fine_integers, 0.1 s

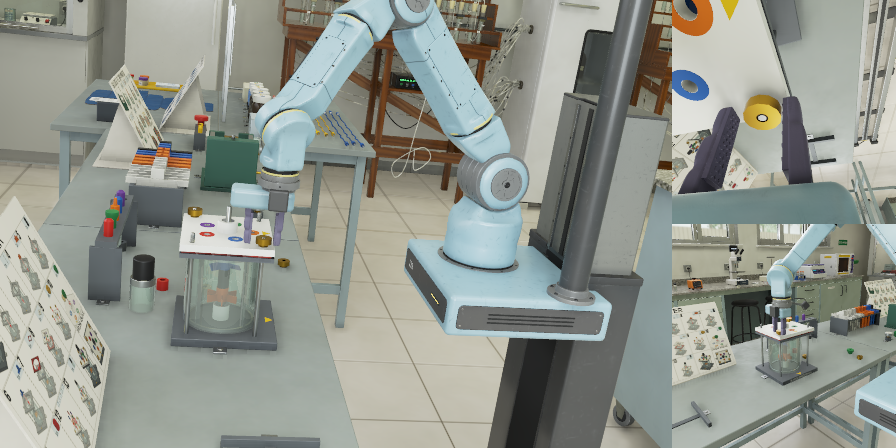R 508 183 984, 0 0 -100, -100 7 0, 38. Base. Camera 664 1474 1421, -19 -94 -29, -98 16 12
50839,18276,98399,-21419,22936,-35,3806,0,0,0

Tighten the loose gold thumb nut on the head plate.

50909,17496,98399,-26328,17071,-22,3805,2,17,0
